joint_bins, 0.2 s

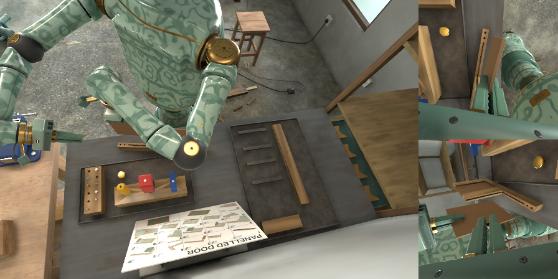R joints 79 20 -82 57 -81 115 -54, 464 -44 244, -60 64 -47, 42 -25 -87, 6. L joints 87 21 -80 121 -130 119 0, 322 33 262, -5 -5 -100, -85 -52 7, 3. Torso joints 395. Base. Camera 532 439 961, -41 -15 -90, -54 83 11

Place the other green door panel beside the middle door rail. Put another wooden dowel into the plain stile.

128 128 128 128 128 128 128 0 132 118 118 127 121 135 137 0 128 128 128 128
